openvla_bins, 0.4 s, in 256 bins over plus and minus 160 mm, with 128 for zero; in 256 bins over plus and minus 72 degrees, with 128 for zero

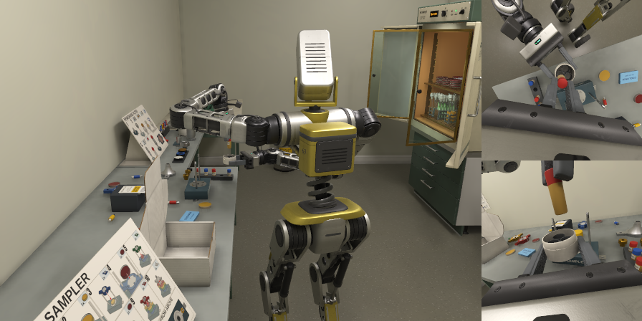R -51 4 1818, -94 11 -33, -35 -28 89, 57. L -56 -100 1803, 22 96 16, -53 26 -80, 17. Base. Camera 687, -1 -95 -30

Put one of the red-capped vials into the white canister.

128 128 128 128 128 128 109 128 133 129 128 128 128 31 128 128 128
